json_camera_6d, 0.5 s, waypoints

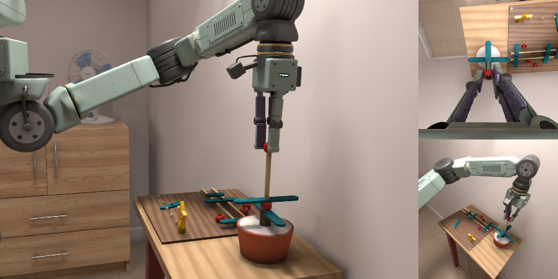R 112 2 761, -3 98 18, -24 -18 95, 20. Base. Camera 353, 3 -98 -18
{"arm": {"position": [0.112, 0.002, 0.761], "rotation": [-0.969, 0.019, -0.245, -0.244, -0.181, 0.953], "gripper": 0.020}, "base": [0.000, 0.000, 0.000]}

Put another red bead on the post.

{"arm": {"position": [0.111, 0.033, 0.767], "rotation": [-0.969, 0.019, -0.245, -0.244, -0.180, 0.953], "gripper": 0.012}, "base": [0.000, 0.000, 0.000]}
